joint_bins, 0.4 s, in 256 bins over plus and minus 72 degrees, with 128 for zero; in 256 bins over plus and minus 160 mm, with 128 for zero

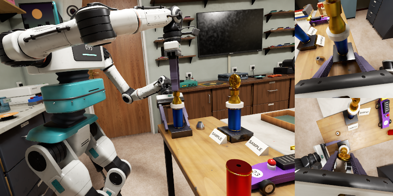R joints 92 6 -79 67 88 -101 -117, 521 -7 941, 0 0 -100, -3 -100 0, 51. L joints 22 15 -24 96 -127 74 -40, 512 17 760, 27 -67 -69, -93 -37 0, 85. Torso joints 302. Camera 586 -629 1031, -28 94 -20, 96 27 -10

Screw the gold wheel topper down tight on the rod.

128 128 128 128 128 128 207 76 128 128 128 128 128 128 128 141 127
